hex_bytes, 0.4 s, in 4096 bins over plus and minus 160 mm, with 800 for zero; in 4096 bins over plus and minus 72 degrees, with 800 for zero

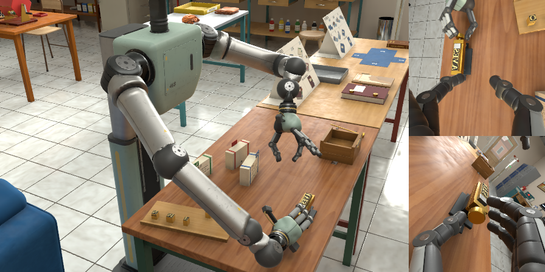R 260 855 1100, 49 16 86, 63 -74 -22, 33, tips 0 -25 144, 23 23 146, 0 25 147, -23 23 146. L 252 738 1272, -7 82 -57, -84 26 48, 38, tips 0 29 145, 23 -103 129, 0 -27 147, -23 -102 129. Base. Camera 1714, -1 46 89, 100 3 0

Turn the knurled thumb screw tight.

8068057FA7FF800284CF88008367FA8007C57FD8007BF8018007C77FE800800800800800800B3C800800800800800800800800800800800800800800800
